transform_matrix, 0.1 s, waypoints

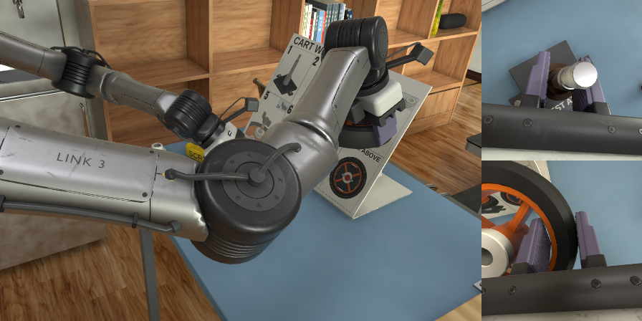R 726 -246 233, 47 -1 -88, -1 -100 0, 31. L 601 -56 81, 61 -46 -64, -61 -80 0, 27. Base. Camera 187 -688 556, 45 73 -52, 86 -50 4
right matrix: 0.882 -0.007 0.472 0.726 -0.004 -1.000 -0.007 -0.246 0.472 0.004 -0.882 0.233; gripper: 0.031
left matrix: 0.511 -0.605 0.610 0.601 -0.388 -0.796 -0.464 -0.056 0.767 0.000 -0.642 0.081; gripper: 0.027
base: 0.000 0.000 0.000

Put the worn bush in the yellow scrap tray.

right matrix: 0.884 -0.004 0.468 0.726 -0.005 -1.000 -0.001 -0.246 0.468 -0.001 -0.884 0.235; gripper: 0.000
left matrix: 0.514 -0.605 0.607 0.601 -0.391 -0.796 -0.463 -0.056 0.763 0.001 -0.646 0.083; gripper: 0.000
base: -0.001 0.000 0.000
